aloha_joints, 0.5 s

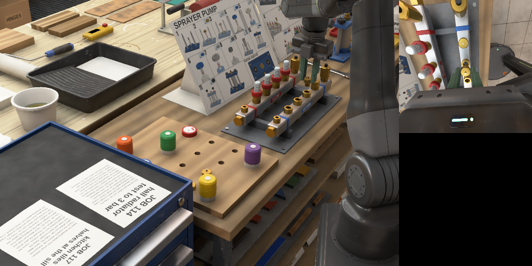R joints 61 30 80 0 70 -129, 244 -466 130, 0 0 -100, -93 38 0, 23. Torso joints 408. Base. Camera 230 1045 846, 19 -83 -53, -97 -22 0
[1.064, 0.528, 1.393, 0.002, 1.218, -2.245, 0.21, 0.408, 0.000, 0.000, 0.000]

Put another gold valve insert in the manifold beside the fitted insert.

[1.063, 0.542, 1.411, -0.001, 1.186, -2.244, 0.14, 0.408, 0.000, 0.000, 0.000]
